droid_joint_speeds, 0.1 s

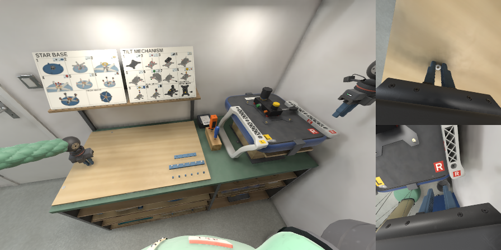R joints 115 99 -104 105 89 -100 3, 529 -764 1170, 0 0 -100, 6 -100 0, 24. L joints 79 72 -115 94 83 -54 44, 646 608 764, 0 0 -100, 32 -95 0, 14. Torso joints 771. Base. Head -6 43. Camera 139 -11 1536, 73 -7 -68, -10 -100 0

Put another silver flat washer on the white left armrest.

[0.00, 0.02, 0.00, 0.00, 0.00, 0.00, -0.02, 0.78, 0.07, 0.05, 0.06, 0.28, -0.14, -0.17, 0.18, 1.00, 0.001, 0.000, 0.000, 0.00, 0.00, 0.00]
